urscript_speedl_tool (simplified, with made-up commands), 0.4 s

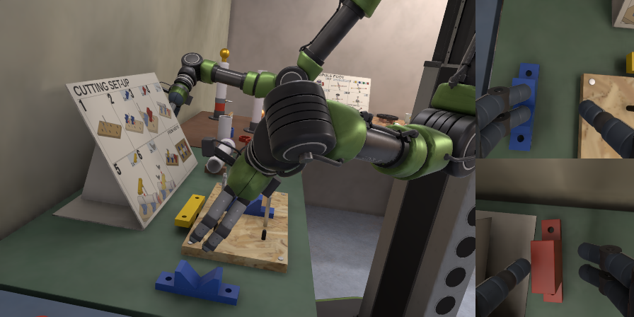R -214 268 1073, -33 92 -20, -8 18 98, 45, tips 0 -32 145, 12 30 146, -12 30 146. L -17 269 467, -47 88 7, 15 0 99, 45, tips 0 32 145, 12 -31 146, -12 -30 146. Base. Camera 1135, 3 31 95, 99 -11 0

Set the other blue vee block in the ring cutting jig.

right: speedl(in_tool([0.000, 0.000, 0.000, 0.00, 0.00, 0.00]), a=5)
right: rq_move(163)
right: set_thumb([0.000, 0.000, 0.000])
right: set_index([0.000, 0.000, 0.000])
right: set_middle([0.000, 0.000, 0.000])
left: speedl(in_tool([0.013, -0.052, 0.018, -0.01, 0.00, 0.00]), a=5)
left: rq_move(164)
left: set_thumb([0.000, 0.000, 0.000])
left: set_index([0.000, 0.000, 0.000])
left: set_middle([0.000, 0.000, 0.000])
set_base([0.000, 0.000, 0.000])
